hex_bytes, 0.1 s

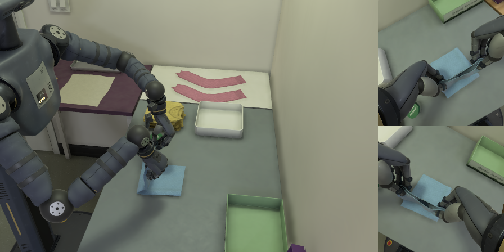R -133 928 969, -40 85 33, 90 44 -3, 0, tips 16 38 125, 21 51 126, 3 48 125, -13 47 122, -28 49 109. L -120 927 1088, -47 86 -22, -88 -43 19, 0, tips 16 -40 125, 22 -53 126, 4 -49 127, -12 -47 121, -28 -49 109. Base. Camera 1042, 1 60 80, 100 -1 0

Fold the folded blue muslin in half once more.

8027DF8007DA8067F8FFF8008008008008008008008008008008008008008008008018227FC8197FA804FFF800800800800800800800800800800800800800800800800800800
